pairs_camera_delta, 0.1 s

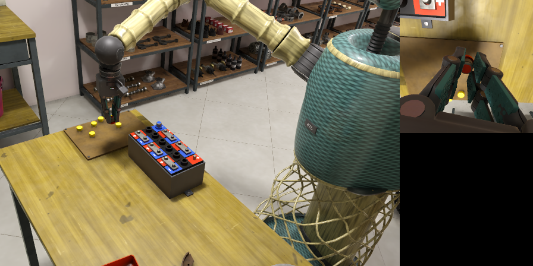R -298 -61 1245, -11 81 57, -89 17 -41, 15. Base. Camera 835, 11 -81 -57

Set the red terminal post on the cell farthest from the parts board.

position x=+50 y=+11 z=-22 rotation rx=+0.2 ry=-1.4 rz=-1.6 grip=-14 | base forward=+0 left=+0 turn_left=+0.0
